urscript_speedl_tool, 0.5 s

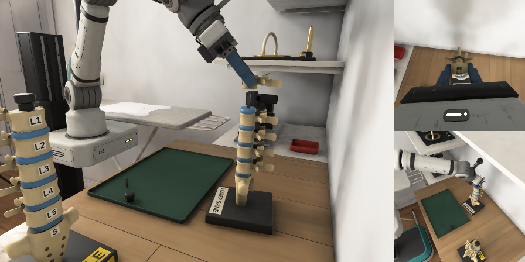R 107 38 517, 64 75 -14, -22 0 -98, 41. Camera 1163, 0 28 96, 100 -1 0

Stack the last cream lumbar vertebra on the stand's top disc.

speedl(in_tool([-0.008, 0.000, 0.009, 0.01, 0.00, -0.01]), a=5)
rq_move(167)
